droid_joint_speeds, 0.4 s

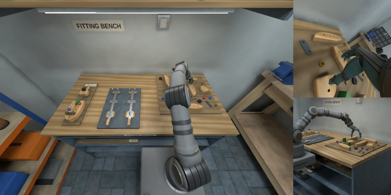R joints -17 48 -40 68 -4 51 62, 614 -145 85, 0 0 -100, 40 -92 0, 73, tips 13 -3 105, 18 82 105, 3 83 105. Torso joints 474. Base. Head 0 49. Camera 17 160 622, 65 0 -76, 0 -100 0

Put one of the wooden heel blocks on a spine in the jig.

[-0.01, 0.00, 0.00, 0.00, 0.00, 0.00, 0.01, 0.08, 0.000, 0.000, 0.000, 0.000, 0.000, 0.000, 0.000, 0.000, 0.000, 0.000, 0.014, -0.269, 0.004, 0.00, 0.00]
